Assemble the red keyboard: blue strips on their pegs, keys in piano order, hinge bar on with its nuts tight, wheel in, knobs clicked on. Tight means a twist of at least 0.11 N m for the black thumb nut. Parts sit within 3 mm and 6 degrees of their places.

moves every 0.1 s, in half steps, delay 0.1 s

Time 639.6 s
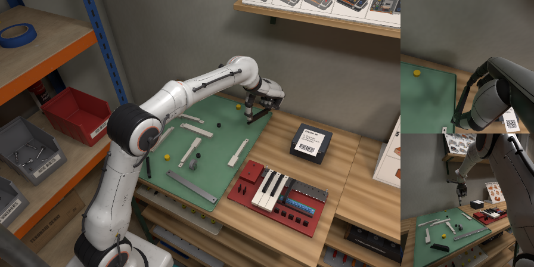C546 R540701467494600499590505543054t521516676i521618678m509563589r486561579l469560572e450618371

R475490447496562501500
R483494442496562501500
R490498437496562501500
R495500432496562501500
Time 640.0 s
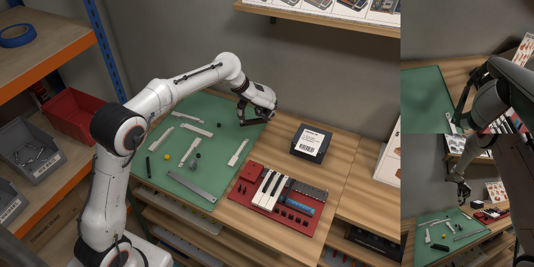C546 R537700454495600503600505496054t521516676i521618678m509563589r485561579l469560572e445614368

R499502430496562501500
R505502427494564503500
R511504424494564503500
R514504422496562502500
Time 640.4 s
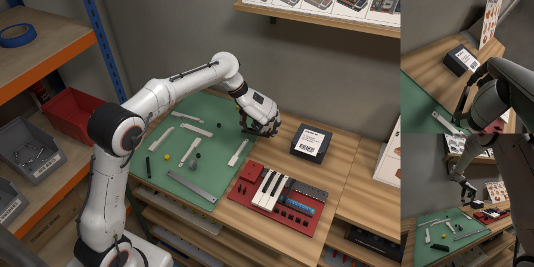C546 R538700441496600505589506455054t521516676i521618678m509563589r485561579l469560572e445614368

R516504421496562502500
R520506421496564502500
R522508423496564502500
R525506424496562502500
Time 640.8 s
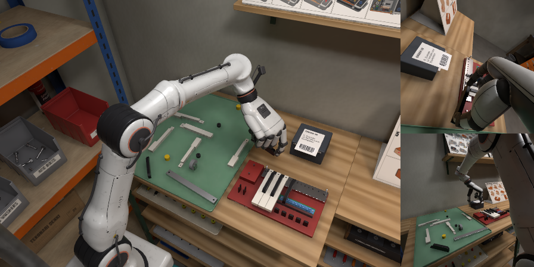C546 R543701424498600506558507419054t521516676i521618678m509563589r485561579l469560572e451617369

R527506426496562502500
R529508428496564502500
R530508432498564502500
R530506436498562502500
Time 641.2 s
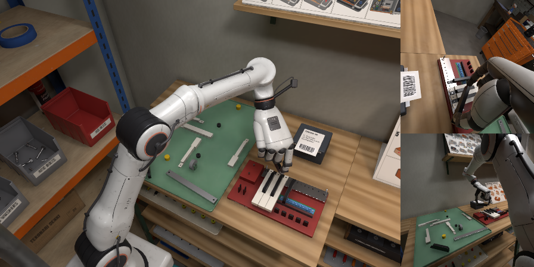C546 R550702407501600507508507401054t522516676i521618678m509563589r485561579l469560572e461622370

R531506440498562502500
R531510444498564502500
R531514446498562502500
R531520440498556502500
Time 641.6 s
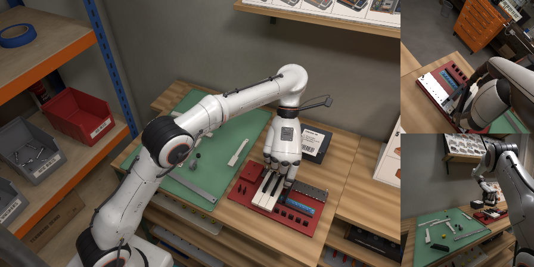C546 R556704396503600505466506406054t522516676i521618678m509563589r485561579l469560572e474632370

R526526438500546500500
R515534456500526500500
R503530479
R499518494
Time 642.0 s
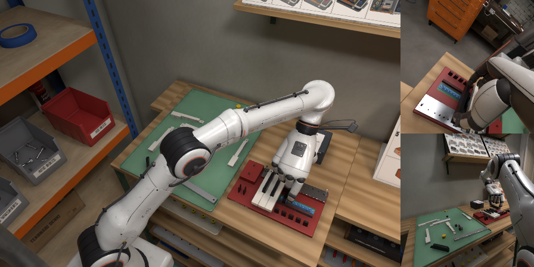C546 R561711387503600504446506416054t522516676i521618678m509563589r485561579l469560572e480636367

R498504498500500500500
hold
hold
hold
hold
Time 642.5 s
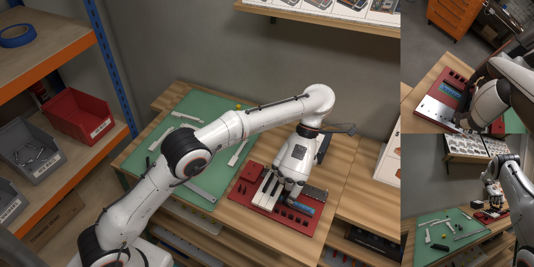C546 R561711387503600504446505416054t522516676i521618678m509563589r485561579l469560572e480636367

hold
R496498501
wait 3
R500500498
R503502496500498500500
R505504495500498502500
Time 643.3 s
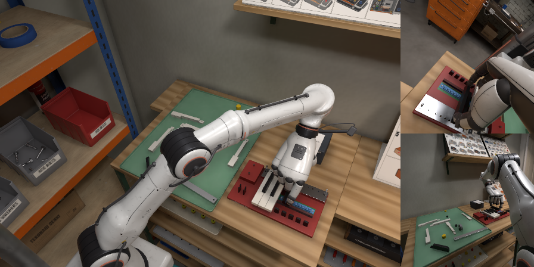C546 R561712387503600504446505416054t522516676i521618678m509563589r485561579l469560572e480637367

R504506498
R500508500
R496508501
R496506499
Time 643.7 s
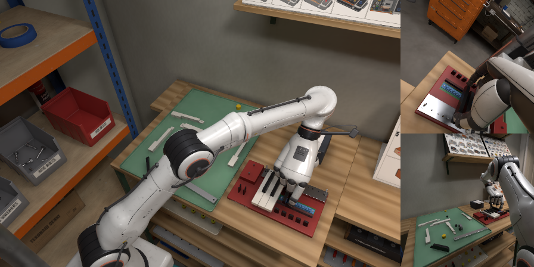C546 R561714387502600504447505415054t522516676i521618678m509563589r485561579l469560572e481638367

R498506498
R498504498
R498506500
R498508500
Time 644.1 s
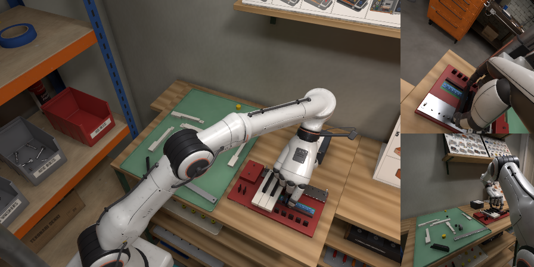C546 R561716386502600504447505415053t522516676i521619678m509563589r485561579l469560572e481638367

hold
R498498498t499510500i501490500
hold
hold
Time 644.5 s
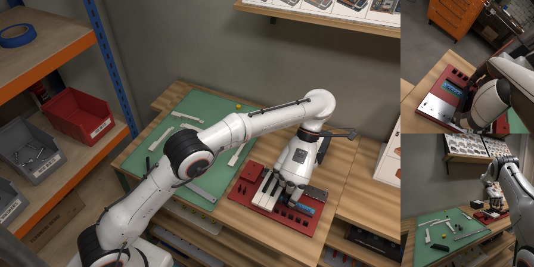C546 R561716386502600504447505415052t521517676i521617678m509563589r485561579l469560572e482638367

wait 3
R498498498t501508500i501492500
Rt500503500i500497500
R498498498t500499500i500501500
Rt500499500
R498496500t500498500i500502500
R498492500t500498500i500503500
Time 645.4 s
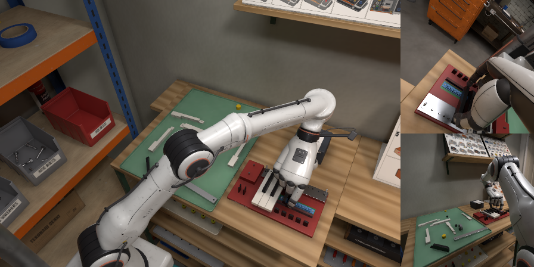C546 R561715386502600504447505415054t521515677i521618678m509563589r485561579l469560572e482638367

R498474498t500495500i500506500m500500502r500499501l500499501
R498458498t500493500i500507500m500499508r500498506l501498505
R498454498i500505500m500497510r500498505l500498504
R498462498t501496500m500498511r500498509l501498508
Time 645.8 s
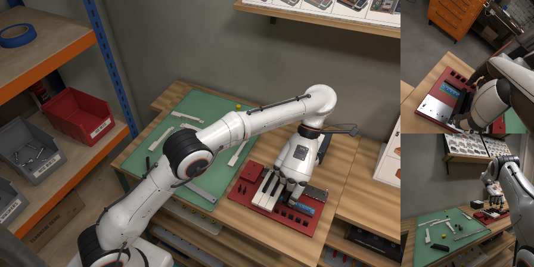C546 R561709386502600505447505415063t520510677i521625678m509563594r486559582l469558575e481637367

R498478498m500500508r500499506
Rm500501505r500500505
Rm500501503r500500503l501500502
Rr500500503l501500502
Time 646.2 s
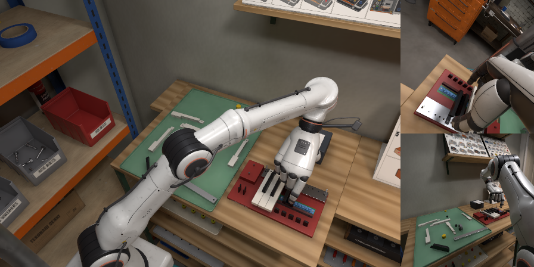C546 R562706386502600504447505415065t521507677i521626678m509562604r486558590l469556581e481637367

R494496501l500500502
R478488505500496500500r500499502l500500502
R461482511500490498500r500499502l500499502
R445484515498472496500l501499501
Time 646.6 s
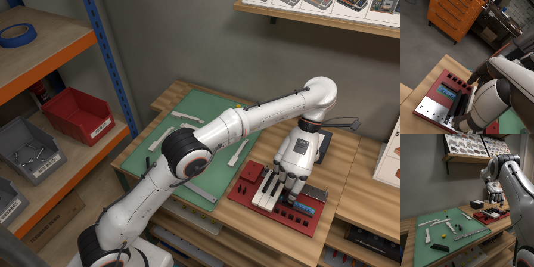C546 R559704387502600505449505414066t521507677i521626678m509562605r486558593l469556584e477633367

R438490516496452497500
R442494517496442497500
R452496516498440496500
R456498518498440496500
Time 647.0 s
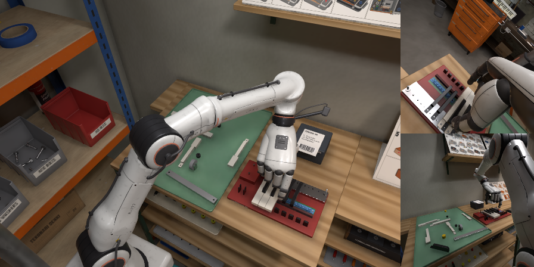C546 R547703391504600504484504401066t521507677i521626678m509562605r486557594l470555584e459618364

R454496520498440496500
R452496522498438496500
R448496523499440496500
R447498525499440496500
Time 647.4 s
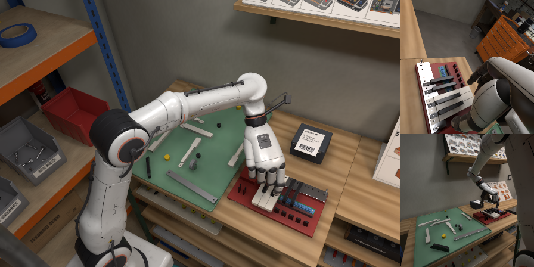C546 R537703396504600504532503405066t521507677i521626678m509562605r486557594l470555584e442609356

R445496527501440494500
R443496529501440496500
R439498530501440496500
R439498530503440496500
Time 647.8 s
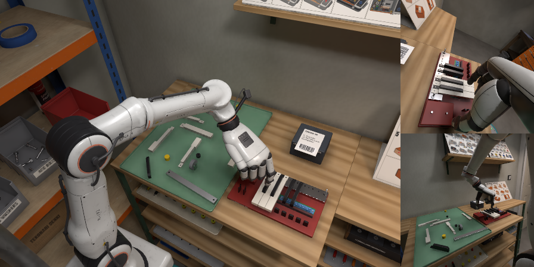C546 R525703403505600506571501430066t521507677i521626678m509562605r486557594l470555584e427604344

R437498530506440497500
R435496530506440497500
R434498533504440498500
R433498531504438499500
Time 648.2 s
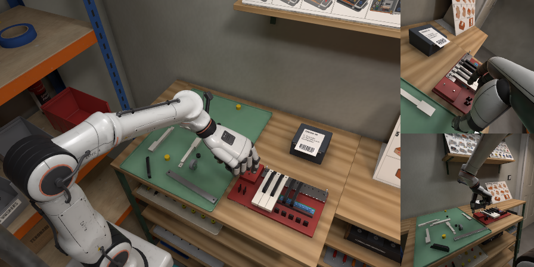C546 R511703410504599511595499470066t521507677i521626678m509562605r486557594l470555584e415604330

R433498531506438499500
R431496531508440501500
R431496529506440501500
R433498527506442501500
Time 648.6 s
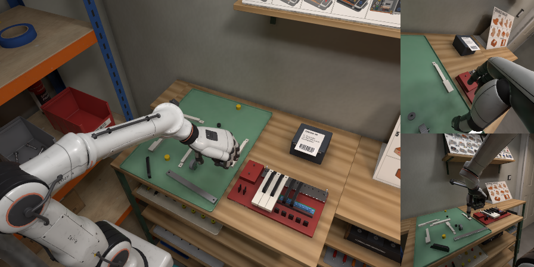C546 R495703418499599514599499517066t521507677i521626678m509562605r486557594l470555584e406606317

R435498526506444503500
R440498524506450503500
R446498519506454503500
R448498517505456505500
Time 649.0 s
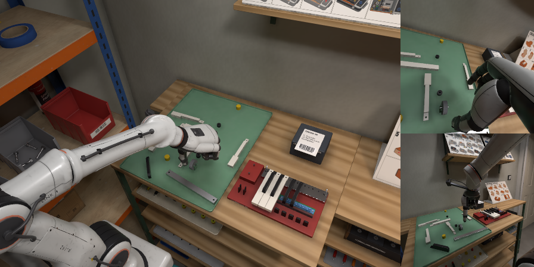C546 R479703423493599514581498558066t521507677i521626678m509562605r486557594l470555584e402608312

R450496516505458505500
R448496517505458505500
R445498515505456505500
R443498513505454505500
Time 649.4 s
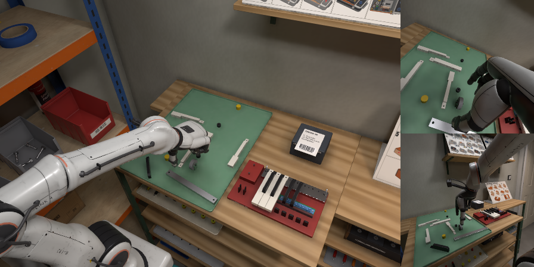C546 R467703426487598512558498581066t521507677i521626678m509562605r486557594l470555584e400609311

R437496514505450507500
R431498513505444507500
R427500511505440507500
R419504512503440510500
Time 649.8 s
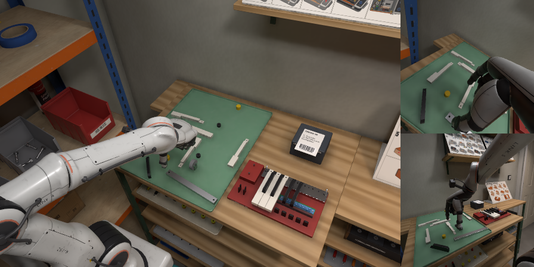C546 R452704429481598507520497598066t521507677i521626678m509562605r486557594l470555584e402608314

R413510515501440510500
R417526516501450510500
R428544519503466508500
R449550514501482506500
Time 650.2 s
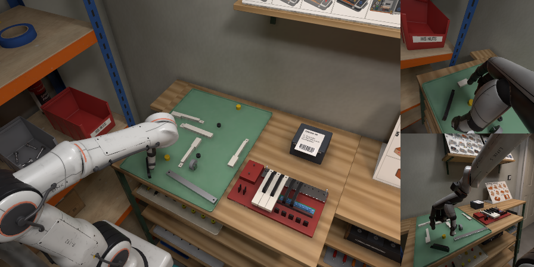C546 R435708431477597500486497599066t521507677i521626678m509562605r486557594l470555584e410605321

R479544507501494506500
R498528500
hold
hold
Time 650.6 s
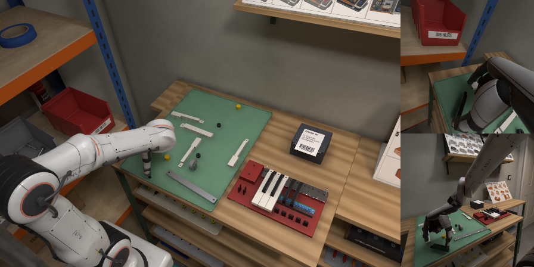C546 R431717432474597498481497598066t521507677i521626678m509562605r486557594l470555584e413604325

R500498500
hold
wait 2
R502500502
hold
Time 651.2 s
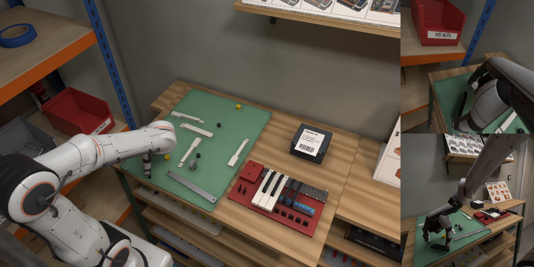C546 R431717432474597499481496598066t521507677i521626678m509562605r486557594l470555584e413604325

R502500500
hold
hold
R502500498
R503500494
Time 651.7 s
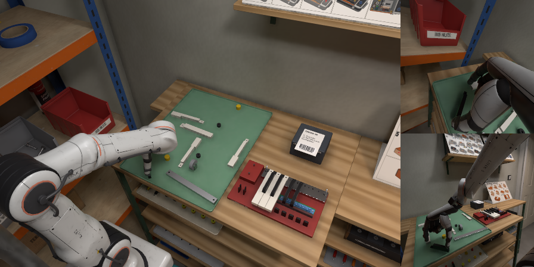C546 R431717432474597499481496598066t521507677i521626678m509562605r486557594l470555584e413604326

R503500490
R503502490
R505504489
R505504489502500500500
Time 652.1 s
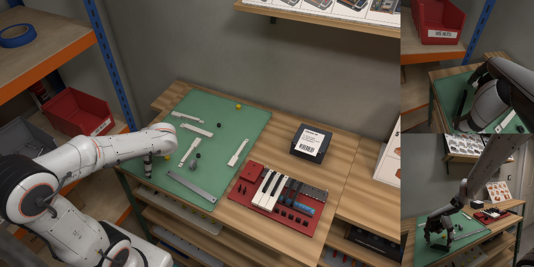C546 R432718430474597499481496598066t521507677i521626678m509562605r486557594l470555584e412604325

R503504490
R503504490
R503504492
R501506496
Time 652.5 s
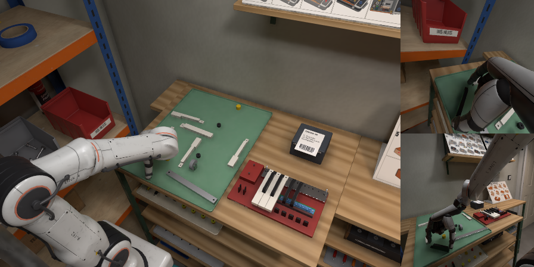C546 R432719428474597500481495598066t521507677i521626678m509562605r486557594l470555584e411605324

R500506502
R499504506
R499500508
R499498510
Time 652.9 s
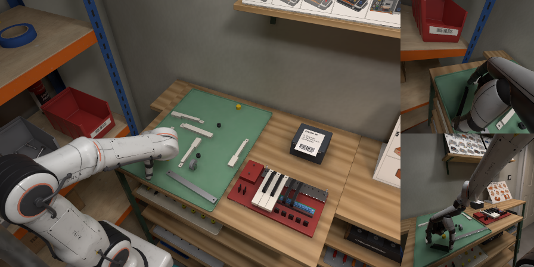C546 R432720430474597500481495598066t521507677i521626678m509562605r486557594l470555584e413604325

R499498510
R497500510
R497500508
R499502506
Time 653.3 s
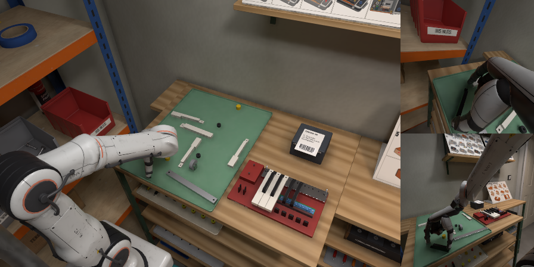C546 R431720432474597499481495598066t521507677i521626678m509562605r486557594l470555584e414604327

R500506502
R502508500
R502510498
R502510498
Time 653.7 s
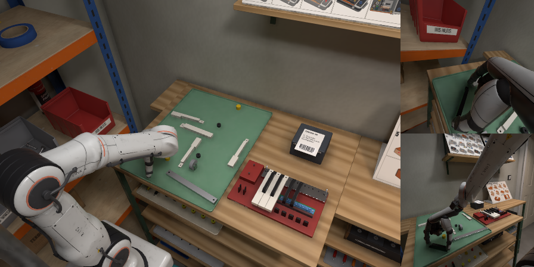C546 R431721432474597500481495598066t521507677i521626678m509562605r486557594l470555584e415604328

R500508500
R500504500
hold
hold
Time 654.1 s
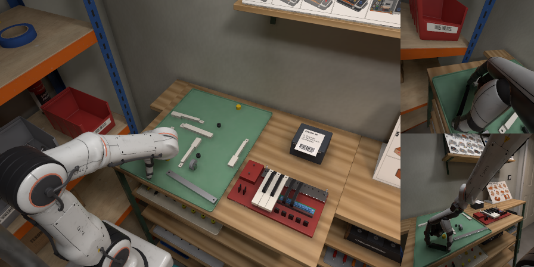C546 R431723432474597500481495598066t521507677i521626678m509562605r486557594l470555584e415604329

hold
Rt500506500i500494500
Rt500511500i500489500
Rt500511500i500489500
Rt500501500i500499500
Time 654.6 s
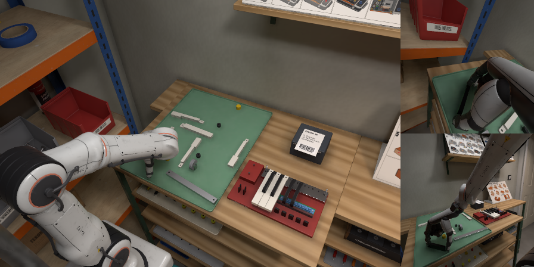C546 R431723432474597500481495598056t521513677i521619678m509562605r486557594l470555584e415604329

Rt500503500i501497500m500500498r500500498l500500499
Rt500507500i501493500m500499495r500500496l501500496
Rt500509500i501491500r500500496l501501496
Rt500510499i500490499m500500495r500500496l501501496
Rm500500495r500500496l501501496
Rt501510499i501490499r500501496
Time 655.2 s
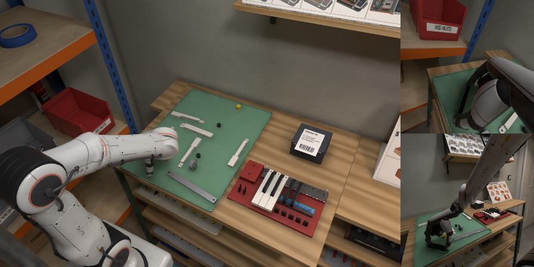C546 R431723432474597500481495598053t521515677i521617678m509562599r486557589l470556580e415604329

Rm500500496r500501496l500501497
Rm500500496r500501496l500501497
hold
R500482500i500491500m500501496r500501496l500501497
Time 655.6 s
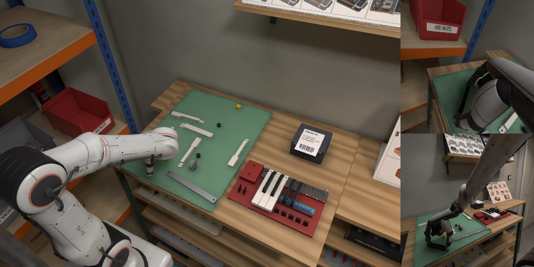C546 R431723432474597500481495598053t522514676i522617678m509562594r486558584l470558576e415604329

R502460498
R513436492500502500500
R530424486m500502498r499502498l500501499
R558430479498504500500
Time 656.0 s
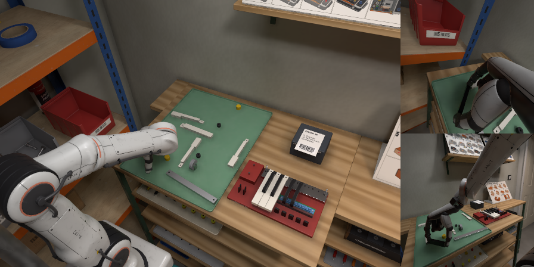C546 R433713431474597501482495598054t522515676i521617678m509563590r486558581l469558573e410605322

R583452469498510500500
R596474466498514500500
R602488463498516500500
R602496461496516501500
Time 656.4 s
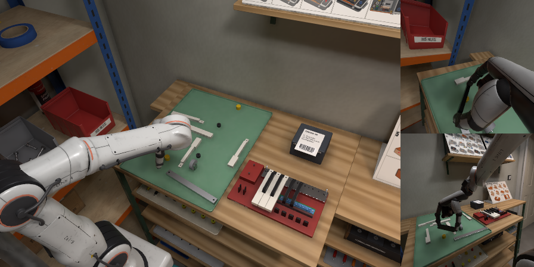C546 R451703425474597503491494599055t522515676i521617678m509564589r486560580l469559573e407605325

R602500461496516501500
R602502461496516501500
R602502461498518498500
R602502461498518498500
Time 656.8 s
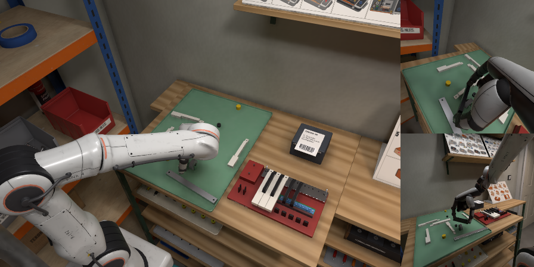C546 R473702417473596506504495600055t522515676i521617678m509564589r486560580l469559573e413604332

R602502461498516498500
R604502461498516498500
R604500461498518498500
R602500461498518498500
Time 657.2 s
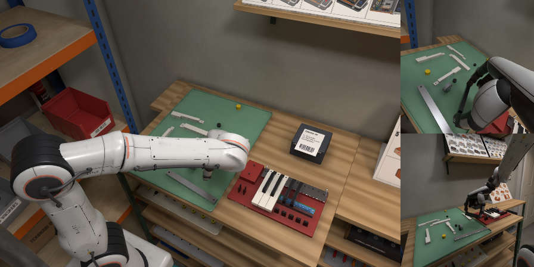C546 R496703409474596510517495598055t522515676i521617678m509564589r486560580l469559573e424604337

R600500461498518498500
R600502461498518498500
R600502461498518498500
R602500461498518498500
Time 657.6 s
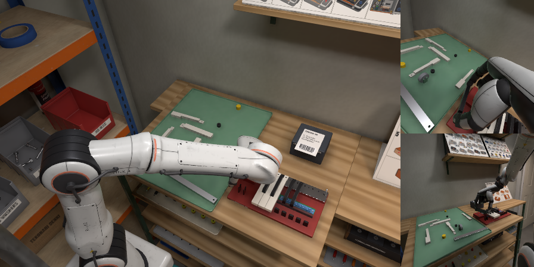C546 R521703400475596513532496595055t522515676i521617678m509564589r486560580l469559573e437605339

R602500461498518498500
R600502461499518496500
R600502461499520496500
R600502461500518498500
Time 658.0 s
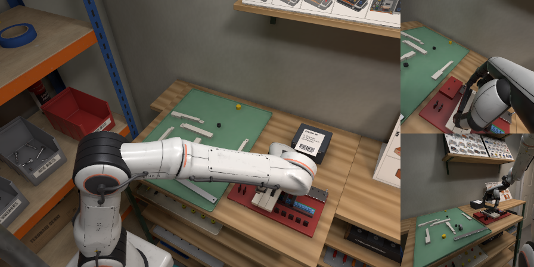C546 R540703392476596515543496590055t522515676i521617678m509564589r486560580l469559573e450609339

R600506461500516498500
R594518464500512498500
R587526467499508496500
R561534476499506496500
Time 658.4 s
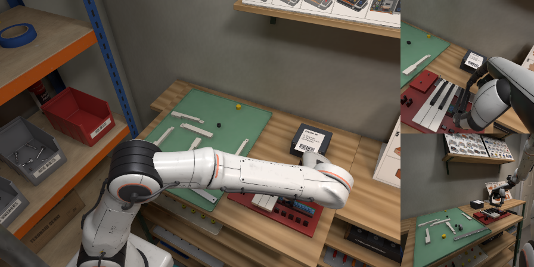C546 R562705385477596517552497586055t522515676i521617678m509564589r486560580l469559573e466617337

R531536488
R508528497
hold
hold
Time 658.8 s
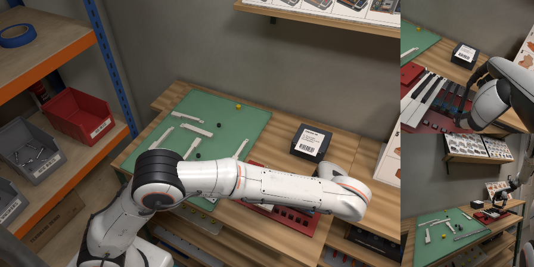C546 R568712382479596518553496585055t522515676i521617678m509564589r486560580l469559573e470620337

hold
hold
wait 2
R496498501
hold
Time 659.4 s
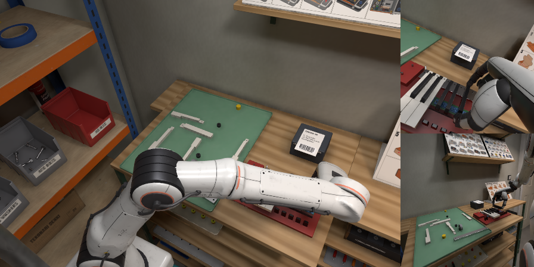C546 R568712382479596518553496585055t522515676i521617678m509564589r486560580l469559573e470619337

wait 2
R496500501
R492504503500498500500
R492506503
R494508503
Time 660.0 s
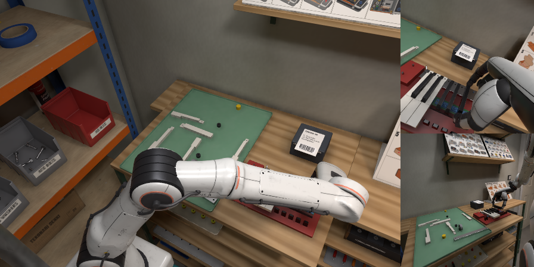C546 R567712383479596517553496585055t522515676i521617678m509564589r486560580l469559573e470619337

R496510501
R498510500
R498508500
R498506500
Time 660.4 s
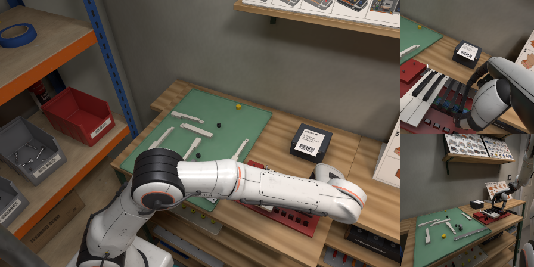C546 R567715383479596517553496585055t522515676i521617678m509564589r486560580l469559573e470620337

R498504498
R498506498
R498508498
R498508500
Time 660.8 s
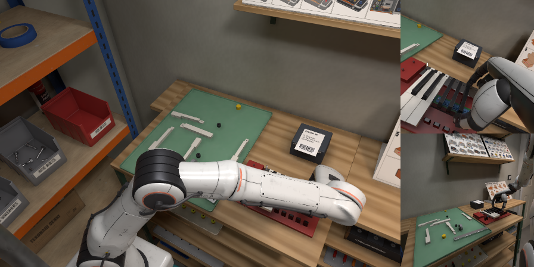C546 R567716383479596517552496585055t522515676i521617678m509564589r486560580l469559573e471620337

hold
R498498500
hold
hold
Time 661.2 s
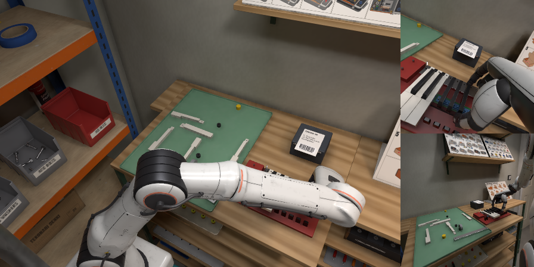C546 R567717383479596518553496585054t522515676i521618678m509564589r486560580l469559573e471620337

hold
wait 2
R496496501t500506500i501493500
Rt500501500i500498500
R498496500t500499500i500501500
